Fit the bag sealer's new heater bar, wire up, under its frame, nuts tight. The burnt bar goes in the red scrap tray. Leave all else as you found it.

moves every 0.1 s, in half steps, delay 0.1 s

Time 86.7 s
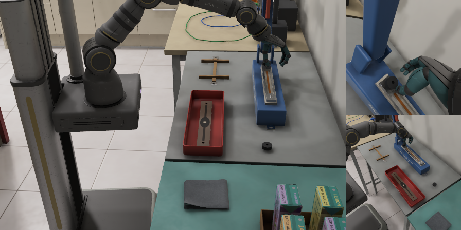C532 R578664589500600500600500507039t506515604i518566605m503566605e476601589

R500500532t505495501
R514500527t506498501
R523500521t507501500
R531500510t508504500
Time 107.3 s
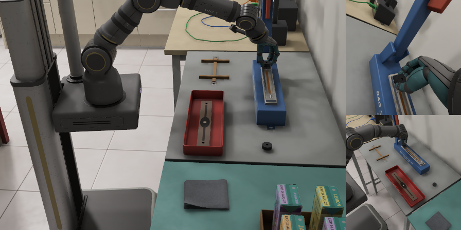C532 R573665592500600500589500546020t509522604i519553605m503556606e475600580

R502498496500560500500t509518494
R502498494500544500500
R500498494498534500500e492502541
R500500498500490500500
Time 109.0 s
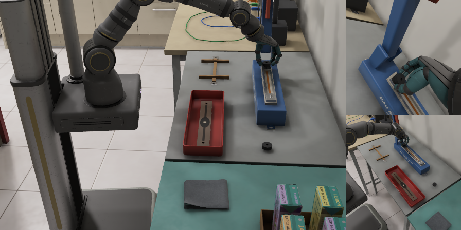C532 R573665592500600500599500516031t510517604i519560605m503562606e472598587

R494460466500508500500i499502500
R488460431500510500500t501500500
R482470397500512500500t501500500
R478486371500512500500
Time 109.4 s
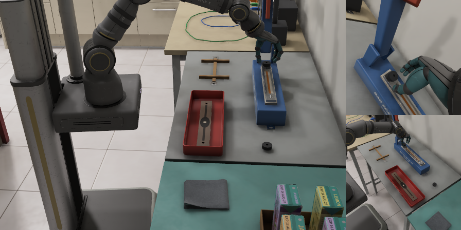C532 R572660586500600500599500512037t512515605i518564605m503564606e471597587

R478496359500512500500
R477502355500512500500
R475504355500512500500
R475504355500512500500
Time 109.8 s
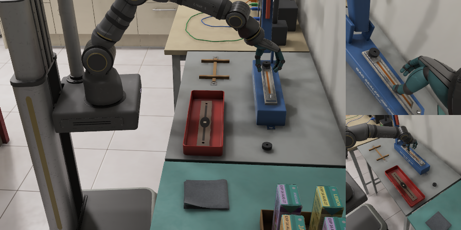C532 R569659564500600501600500506037t512515605i518564605m503564606e469595580

R476504357500510500500
R476504357500510500500
R478504357500512500500
R475504355500512500500
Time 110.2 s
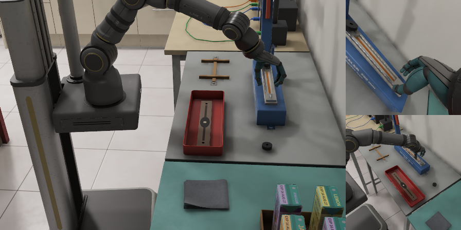C532 R565660542500600501600500500037t512515605i518564605m503564606e469596572

R475502355498512500500
R475504355498512500500
R476506357498512500500
R478516359500512500500
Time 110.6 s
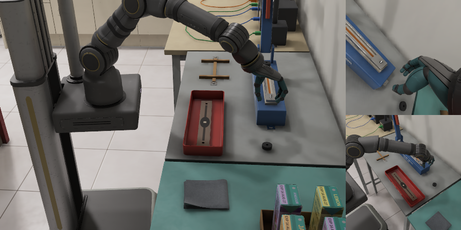C532 R561660519500600500600500493037t512515605i518564605m503564606e471600563

R478530367500512500500
R482554393500512500500
R487574423498512500500
R493580456498512500500
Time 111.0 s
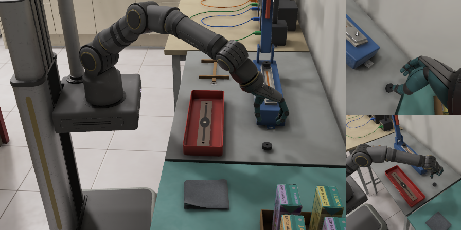C532 R558664500500600501599500487037t512515605i518564605m503564606e474608552

R497572478498510500500
R500548492500508500500
hold
hold
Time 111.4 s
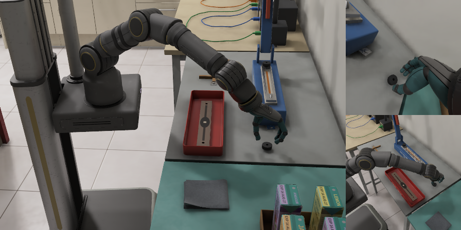C532 R557676494500600500598500481037t512515605i518564605m503564606e476613549

R500500502
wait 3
R500500500
hold
R500504502
R502512506
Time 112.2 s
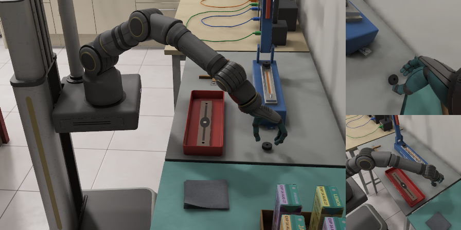C532 R557677494500600500598500481037t512515605i518564605m503564606e476613549

R502520508
R502526506
R500526504
R500522500
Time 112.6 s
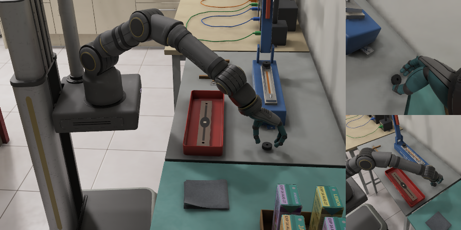C532 R557680495500600500598500481037t512515605i518564605m503564606e476613549

R500516500t500505500i500495500m500494499
R500510500
Rt500505500i500495500m500494500
R500502500t500505500i500495500m500495500
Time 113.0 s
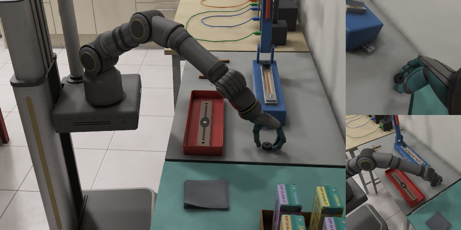C532 R557683495500600500598500481029t513518605i518560605m503559605e477614549

Rt500504500i500495500m500495500
Rt500505500i500495500m500495500
Rt500500499i500501500m500495500
Rt500503499i500498499m500500499
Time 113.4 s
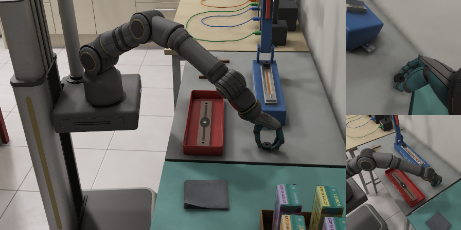C532 R557683495500600500598500481022t513521605i518556606m503554606e477614549

Rt501509498i500495499m500499499
Rt501512498i500493499m500498499
R500500502
Ri499493498m500496499
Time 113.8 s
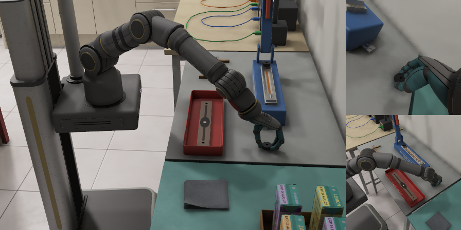C532 R557683495500600500598500481021t513522604i518556606m503554605e477614549

R500500502i499492498
hold
Rt501511497
hold
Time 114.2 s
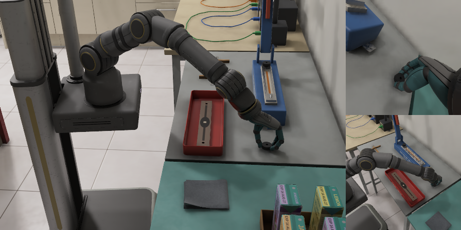C532 R557683495500600500598500481020t513522605i518556606m503554605e477614549

hold
R503480510t501512497
R506460526i500491498
R513440555i500491497
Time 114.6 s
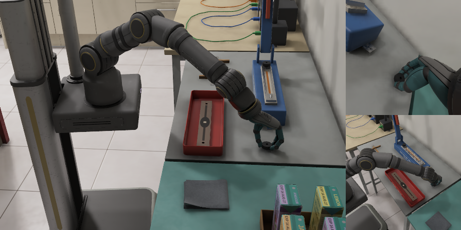C532 R558682496500600500598500481020t513523605i518556606m503554605e477614549

R519434581
R524436603
R527438615t501513496m501496498
R527442619i499491497
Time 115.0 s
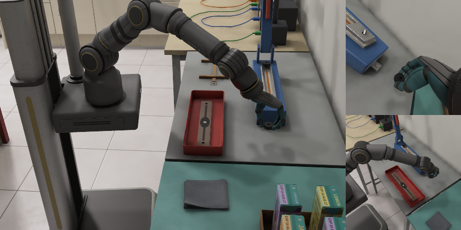C532 R560672509500600500598500481020t513522605i518556605m503554605e475607556

R527444619
R527450611
R524456599
R519474581
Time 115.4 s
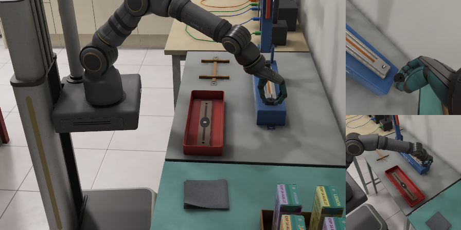C532 R564664525500600500598500481020t513522604i518555605m504554605e473600567

R514490559
R508500536
hold
hold
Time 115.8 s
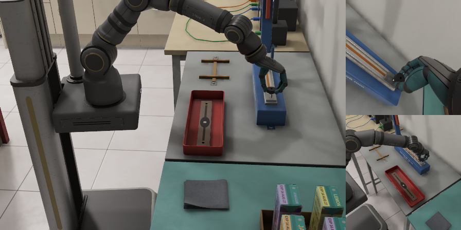C532 R567661537500600500598500481020t513522604i518555605m504554605e472598572

hold
R500500500
R502502500
R502506500
R502508498
R500512498
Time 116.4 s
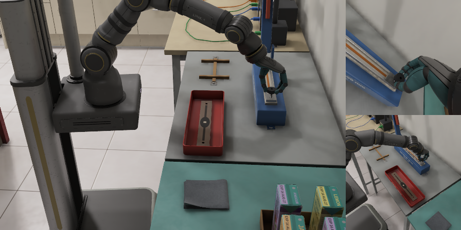C532 R567662537500600500598500481020t513522604i518555605m504554605e472598573

R500512498
R500512500
R500508500
hold
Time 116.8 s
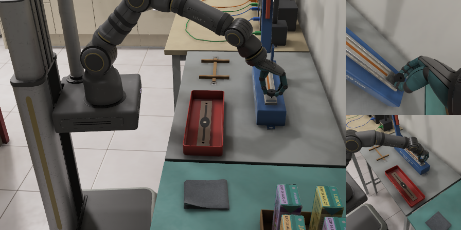C532 R567664537500600500598500481020t513522604i518555605m504554605e472599572

R500502500
hold
R500498500
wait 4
Rt501512497
R500496500t500505499i500496499m500498499
Rt500499500i500501500m500501500
Rt500499500
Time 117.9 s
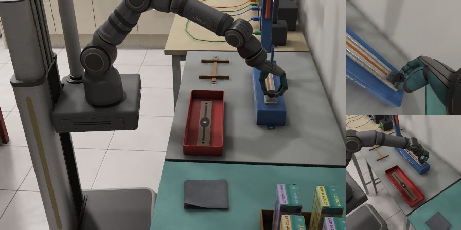C532 R567664537500600500598500481021t513522604i518556605m504554605e473599572

Rt500499500i500502500m500502500
R502498502t500498500i500502500m500502500
R519500509t500496500i500504500m500504500
R535504514t500492500i500509500m500510500
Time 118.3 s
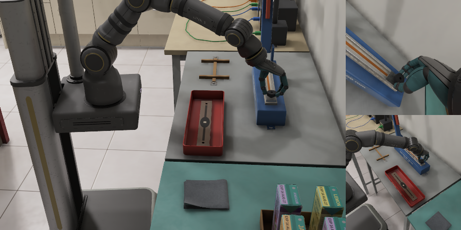C532 R567664537500600500598500481025t512520604i518559605m504557605e473599572

R543504516t500493500i500507500
R543504512t502496500
R538502502
R533502490t502504500m500501500
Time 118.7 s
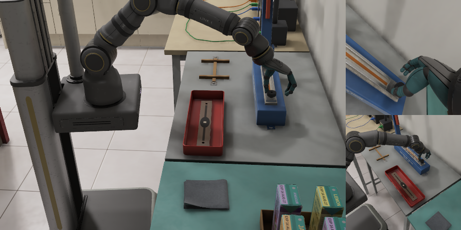C532 R573664539499600500598501481047t512506605i518566605m504566605e476602573

R525500477t500506500
R516500467t498508499
R502500464t496508499
R490500461t493508499
